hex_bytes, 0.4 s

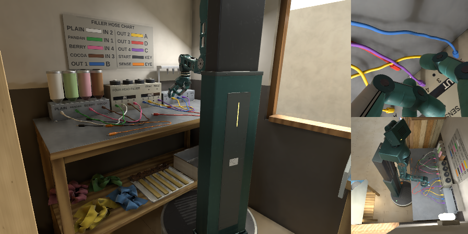R -14 199 1283, -53 81 26, -73 -59 36, 34, tips 0 29 106, 20 12 153, -20 12 152. Base. Camera 298, 0 25 97, 100 -1 0

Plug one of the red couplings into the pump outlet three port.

BEC82C97495A9AD55CC54800800800800800800800800800800800800
